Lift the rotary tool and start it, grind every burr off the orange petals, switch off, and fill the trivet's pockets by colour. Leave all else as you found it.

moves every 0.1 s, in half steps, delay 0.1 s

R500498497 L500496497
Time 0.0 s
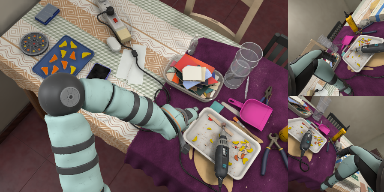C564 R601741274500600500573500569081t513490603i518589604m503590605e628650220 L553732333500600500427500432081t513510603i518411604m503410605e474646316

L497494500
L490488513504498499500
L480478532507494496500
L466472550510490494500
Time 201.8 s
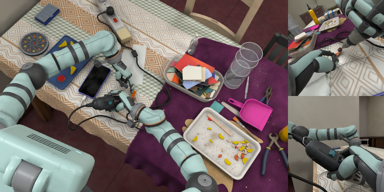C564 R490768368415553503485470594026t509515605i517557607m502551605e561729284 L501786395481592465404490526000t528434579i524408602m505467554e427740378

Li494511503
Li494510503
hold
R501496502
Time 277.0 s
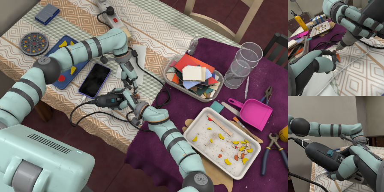C564 R492769371412547502486469594025t511516604i517557607m502549604e559732286 L505786395474592472413490548000t528434579i524407602m505467553e441730378

R502498499499498498500
R503498497
R503496497500498500500
hold
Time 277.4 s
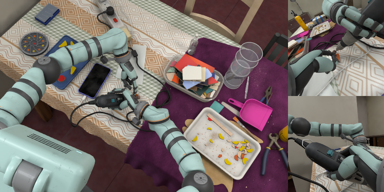C564 R492769371412547501485469594025t511516604i517557607m502549604e559731286 L505786395474592472413490548000t528434579i524408602m505467553e441730378

R502498499500498500500
R502498499500496500500
R502496499
R502496499
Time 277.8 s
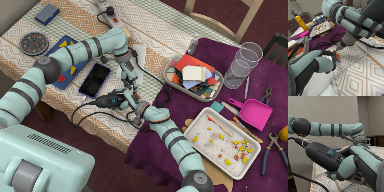C564 R492769371412547499483469594025t511516604i517557607m502549604e559731286 L505786395474592472413490548000t528434579i524408602m505467553e441730378

R502496499500498500500
hold
R502496499
hold
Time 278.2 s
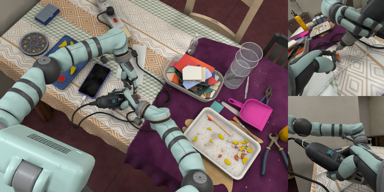C564 R493769371412547499482469593025t511516604i517557607m502549604e559731287 L505786395474592472413490548000t528434579i524408602m505467553e441730378

R502498499500498500500
hold
R502496499
R502496499499498498500
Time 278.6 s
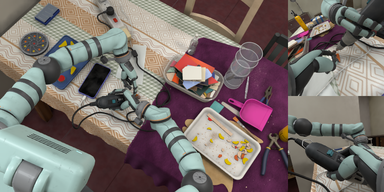C564 R493769370412547498482469593025t511516604i517557607m502549604e558731287 L505786395474592472413490548000t528434579i524408602m505467553e441730378

R502496499
hold
hold
hold
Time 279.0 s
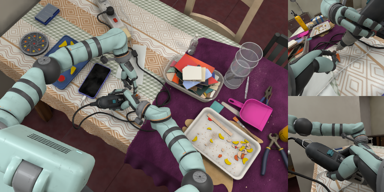C564 R493769370412547497481470593025t511516604i517557607m502549604e558730287 L505786395474592472413490548000t528434579i524408602m505467553e441730378

hold
hold
hold
hold
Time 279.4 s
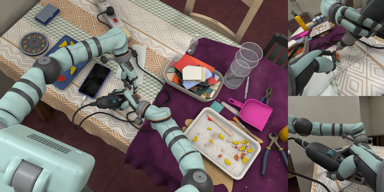C564 R493769370412547497481470593025t511516604i517557607m502549604e558730287 L505786395474592472413490548000t528434579i524408602m505467553e441730378

R502496499
R502496499500498500500
hold
hold
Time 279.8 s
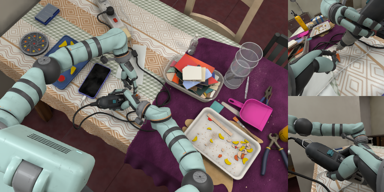C564 R493769370412547497480470593025t511516604i517557607m502549604e558730287 L505786395474592472413490548000t528434579i524408602m505467553e441730378

hold
hold
hold
hold
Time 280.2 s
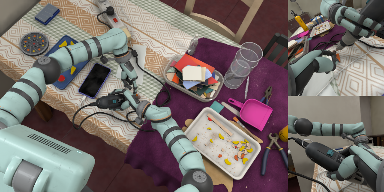C564 R493769370412547496480470593025t511516604i517557607m502549604e558730287 L505786395474592472413490548000t528434579i524408602m505467553e441730378

R501498502
hold
hold
hold
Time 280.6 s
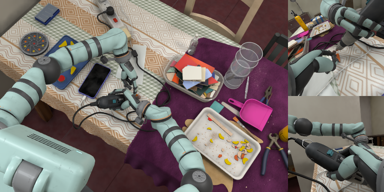C564 R493769370412547496480470593025t511516604i517557607m502549604e558730287 L505786395474592472413490548000t528434579i524408602m505467553e441730378

hold
hold
hold
hold
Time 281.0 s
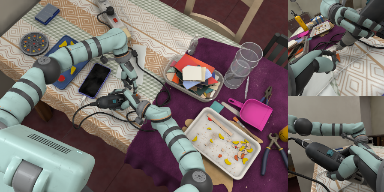C564 R493769370412547496480470593025t511516604i517557607m502549604e558730287 L505786395474592472413490548000t528434579i524408602m505467553e441730378

hold
hold
hold
hold
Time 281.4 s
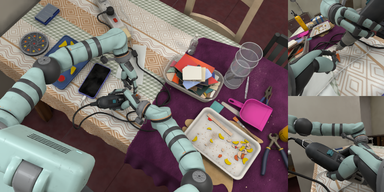C564 R493769370412547496480470593025t511516604i517557607m502549604e558730287 L505786395474592472413490548000t528434579i524408602m505467553e441730378

hold
hold
hold
hold
